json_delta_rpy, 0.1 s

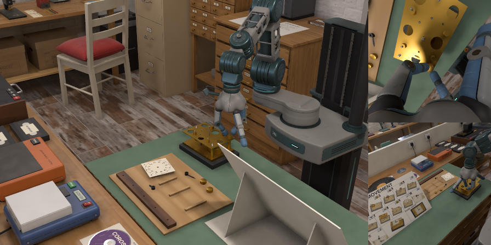R 390 -26 928, 0 0 -100, -97 26 0, 9, tips 0 -14 158, 124 0 138, 0 14 157, -124 0 138. Base. Camera 1292 1094 1725, -47 -75 -47, -84 54 -1

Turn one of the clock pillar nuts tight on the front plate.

{"arm": {"position": {"x": 0.1, "y": 0.1, "z": -1.1}, "rotation": {"roll": 0.0, "pitch": 0.0, "yaw": 6.0}}}
